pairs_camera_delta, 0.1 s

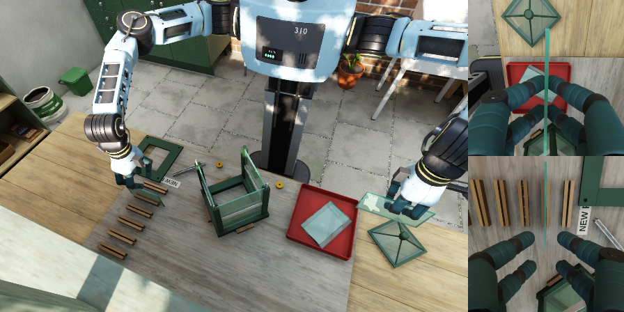R -285 67 762, 5 60 80, 37 -75 54, 23, tips 19 -19 131, 19 20 131, -19 19 131, -19 -19 131. L 374 112 578, 5 59 80, -39 75 -53, 0, tips 19 6 131, 19 -6 131, -19 -6 130, -19 6 130. Camera 810, -5 -59 -80

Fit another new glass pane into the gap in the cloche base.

R: position x=-5 y=+27 z=+39 rotation rx=+0.3 ry=+0.1 rz=+0.7 grip=+1 thumb thumb_x=+0 thumb_y=+0 thumb_z=+0 index index_x=+0 index_y=+1 index_z=+0 middle middle_x=+0 middle_y=+0 middle_z=+0 ring ring_x=+0 ring_y=+0 ring_z=+0 | L: position x=+0 y=+0 z=+0 rotation rx=+0.0 ry=+0.0 rz=+0.0 thumb thumb_x=+0 thumb_y=-22 thumb_z=-12 index index_x=+0 index_y=+37 index_z=-31 middle middle_x=+0 middle_y=+33 middle_z=-25 ring ring_x=+0 ring_y=-34 ring_z=-27
